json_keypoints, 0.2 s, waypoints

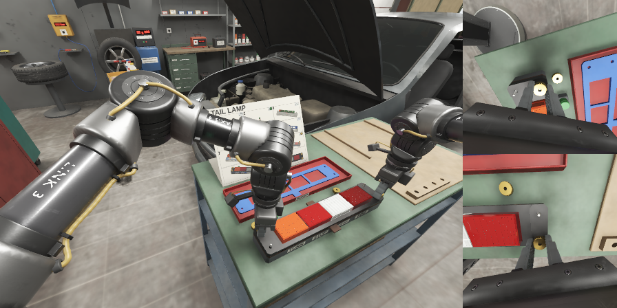R 645 -429 66, 0 0 -100, 68 -74 0, 23. L 465 -33 66, 0 0 -100, 100 5 0, 23. Base. Camera 137 11 556, 80 10 -59, 12 -99 0
{"right": {"points": [644.8, -429.1, 186.4, 630.5, -413.2, 66.4, 659.4, -444.7, 66.3]}, "left": {"points": [464.7, -33.0, 186.3, 485.9, -32.1, 66.2, 443.3, -34.1, 66.3]}, "base": [0.0, 0.0, 0.000]}

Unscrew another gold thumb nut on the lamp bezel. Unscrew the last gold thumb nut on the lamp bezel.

{"right": {"points": [644.7, -428.5, 185.6, 634.7, -428.8, 65.6, 654.6, -427.8, 65.6]}, "left": {"points": [464.3, -32.5, 185.3, 470.2, -24.7, 65.3, 458.2, -40.7, 65.3]}, "base": [-0.1, 0.0, 0.000]}
